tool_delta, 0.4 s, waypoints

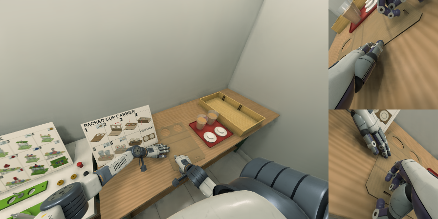R 91 732 295, -5 99 13, -36 -14 92, 25, tips 16 19 106, 16 74 107, 6 44 75, -10 40 66, -22 39 60. L -55 774 372, 12 99 9, -87 15 -46, 30, tips 55 -104 75, 27 -143 97, 4 -155 100, -17 -144 98, -40 -123 85. Base. Camera 1605, 0 65 76, 100 0 0

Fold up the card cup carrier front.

R498503519501500500501t500500500i500500500m500500500r500500500l500500500 L508514527483503503485t501500501i501511511m503530524r503507507l500500500 B500500500
